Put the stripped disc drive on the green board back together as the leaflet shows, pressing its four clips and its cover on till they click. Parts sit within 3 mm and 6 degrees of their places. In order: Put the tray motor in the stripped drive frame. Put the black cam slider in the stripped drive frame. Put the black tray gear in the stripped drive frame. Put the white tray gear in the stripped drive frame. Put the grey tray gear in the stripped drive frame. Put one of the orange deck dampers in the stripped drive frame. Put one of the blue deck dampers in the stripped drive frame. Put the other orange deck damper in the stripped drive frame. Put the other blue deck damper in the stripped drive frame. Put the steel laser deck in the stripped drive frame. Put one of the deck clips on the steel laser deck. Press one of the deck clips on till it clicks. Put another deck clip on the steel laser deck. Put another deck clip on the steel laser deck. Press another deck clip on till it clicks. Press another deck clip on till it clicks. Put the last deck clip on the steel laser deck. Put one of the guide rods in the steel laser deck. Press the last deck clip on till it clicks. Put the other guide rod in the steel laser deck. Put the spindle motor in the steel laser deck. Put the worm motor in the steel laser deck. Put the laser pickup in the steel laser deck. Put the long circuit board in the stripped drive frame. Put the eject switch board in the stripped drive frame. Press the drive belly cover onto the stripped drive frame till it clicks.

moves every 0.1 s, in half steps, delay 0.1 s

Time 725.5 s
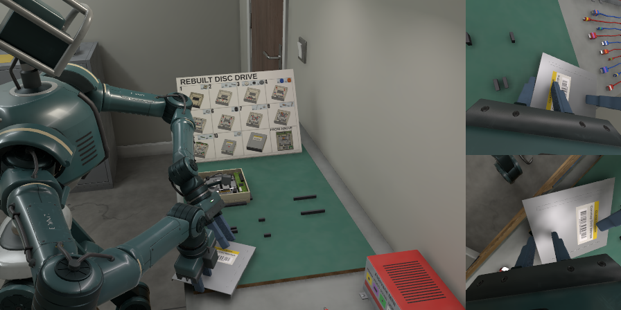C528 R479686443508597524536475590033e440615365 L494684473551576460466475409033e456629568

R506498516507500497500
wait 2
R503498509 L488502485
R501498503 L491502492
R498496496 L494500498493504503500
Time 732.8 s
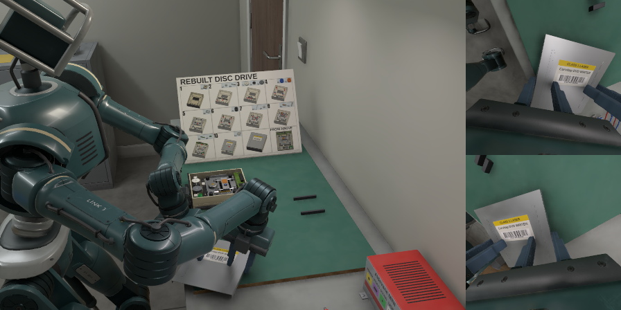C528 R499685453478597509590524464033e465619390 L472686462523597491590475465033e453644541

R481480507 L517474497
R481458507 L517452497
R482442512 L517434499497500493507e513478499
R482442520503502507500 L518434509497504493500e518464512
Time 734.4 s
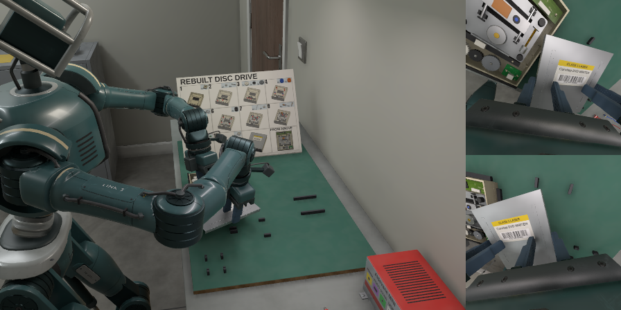C528 R495673491488597520549523416033e475616409 L480673515512597480549476416033e441631593

R477498604508536503500 L525496583493538496500
R478498603509536501500 L523496577492538497500
R480498589509530501500 L522496562494532498500
R483496573509522501500 L516496541494526498500
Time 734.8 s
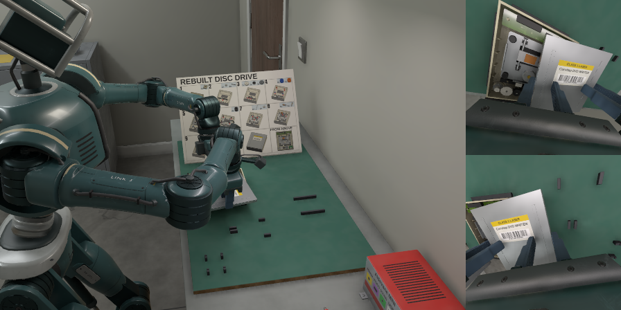C528 R492674508495597523525523406033e478616423 L485673536506597477525476406033e431628604

R487496549509512501500 L509498515
L504498493492506497500
hold
hold
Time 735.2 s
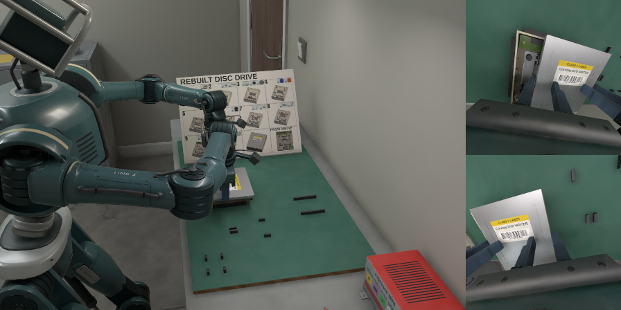C528 R490674516497597524514524404033e478617429 L487672544504597476515476404033e428626606

hold
hold
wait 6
R490494537504500501500 L496502499491502499500
R487494556503500499500 L492504519488502497500
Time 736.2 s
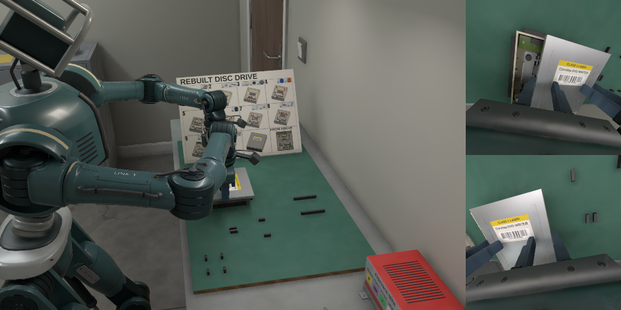C528 R490674516497597524514524404033e478617429 L487672544504597476515476404033e428626606

R484494568500498500500 L492506531485500497500
R485498567500498500500 L490506529485500497500
R488506552503498499500 L495512516
R490512537 L497518501489502498500
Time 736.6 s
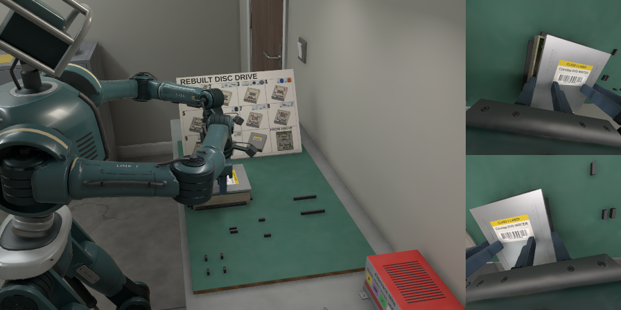C528 R489674525498598519514519403033e478616440 L485674554505596472515471405033e421626611

R494514524507500500500 L500518488
R494512520 L499514483
R494508517 L500508481
R494504517 L499506480
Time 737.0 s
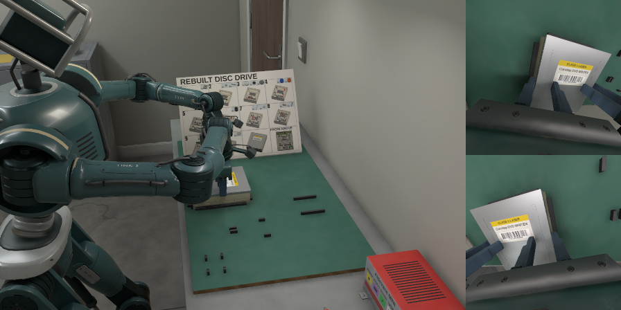C528 R489678527499598518514518403033e477617443 L485678555505595470514470406033e419627612

R492502519 L500504481
hold
hold
R496498507 L498502492
R497500498 L496502502
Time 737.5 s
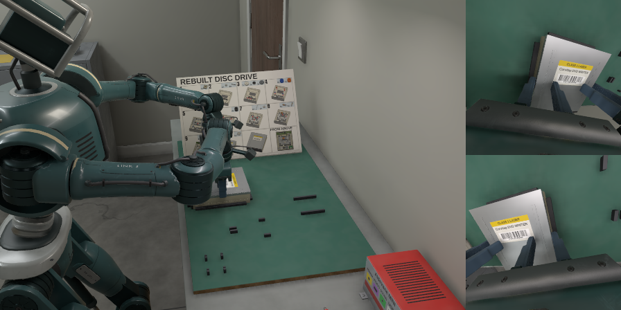C528 R488678527498598518514518403033e477618443 L485678555505595470515470406032e419627612

R499504494 L497506505
R501508496 L498510506
R501506496 L499508504
hold
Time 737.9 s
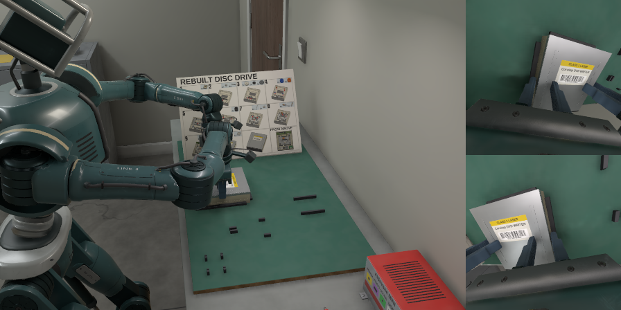C528 R488679526498598522514522403030e478619440 L485679556505594467514467407030e417627613

hold
hold
R500508500
R502514501 L501508503
R502518501 L500514500
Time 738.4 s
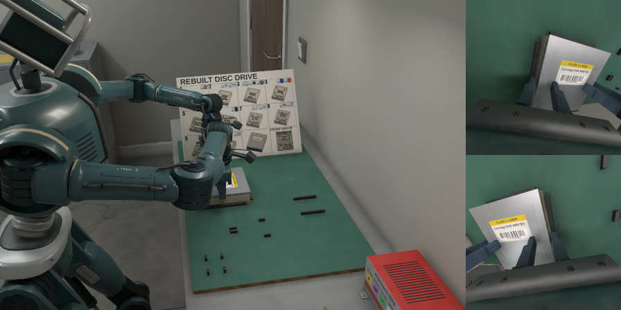C528 R488679526498598522514522404030e478619440 L485679556506594467514466407030e417627613

R502522501 L500520500
L500522500
hold
L500520500
hold
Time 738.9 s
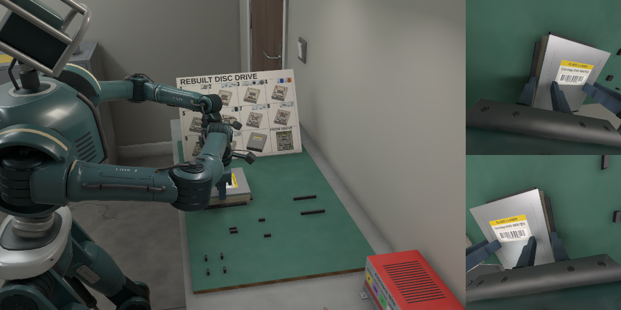C528 R488679525498597523515523404030e477619440 L485680556506594466513466407030e417627613

R499516502 L500516500
R499498502 L500496500
R500472500497500501530 L499472502503500502530
R495442492 L493442507
R489424481498500499500 L482424512
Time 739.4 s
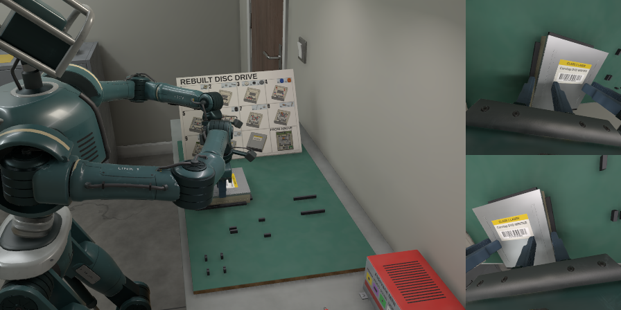C528 R488676526498598522515522404036e478618440 L485676556505594467514467407039e417627613

R484420470 L475420520
R481422466 L474422526
R484432470 L475432524
R485450479 L479450517
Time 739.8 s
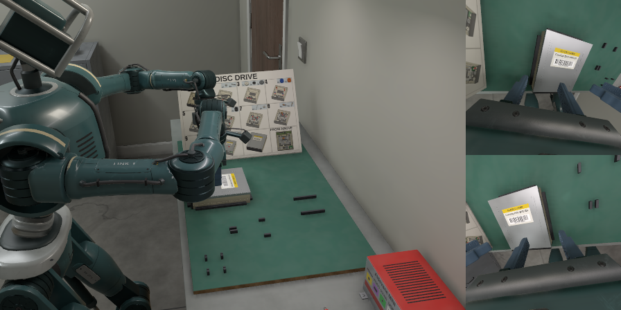C528 R485660519498598521515521403060e479610434 L479660560505595468514467406060e413620616

R493472488 L489474510
hold
R500500500 L500500500
hold
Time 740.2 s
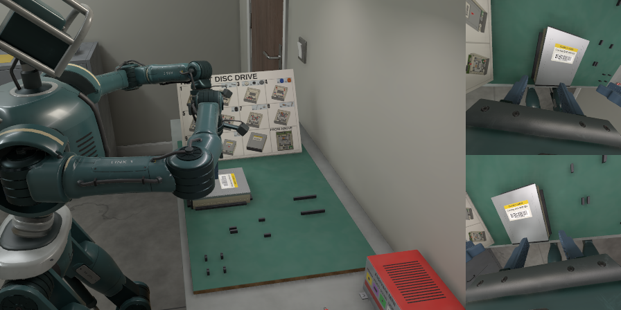C528 R483654517498598521515521403060e479606431 L477655562505595468514467406060e411618618

hold
hold
hold
R499502502
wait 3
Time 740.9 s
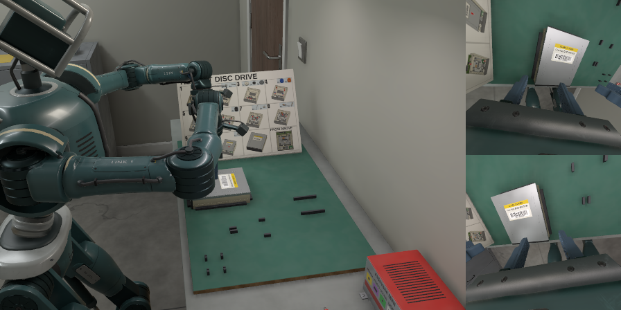C528 R483655517498598521515521403060e479607431 L477655562505595468514467406060e411618617

hold
hold
hold
hold
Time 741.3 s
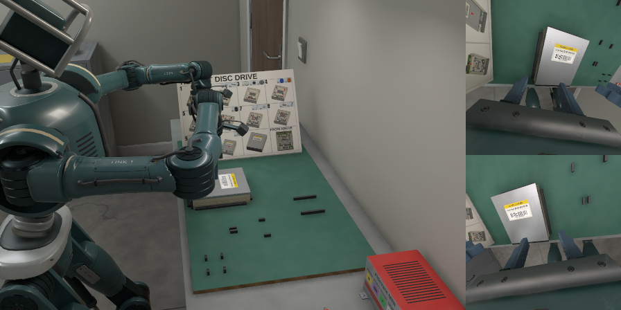C528 R483655517498598521515521403060e479607431 L477655562505595468514467406060e411618617

hold
hold
hold
hold
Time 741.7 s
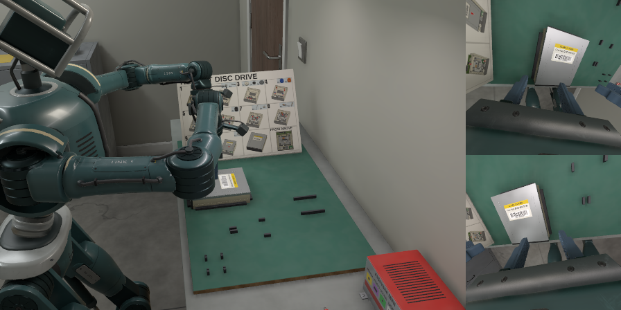C528 R483655517498598521515521403060e479607431 L477655562505595468514467406060e411618617

done
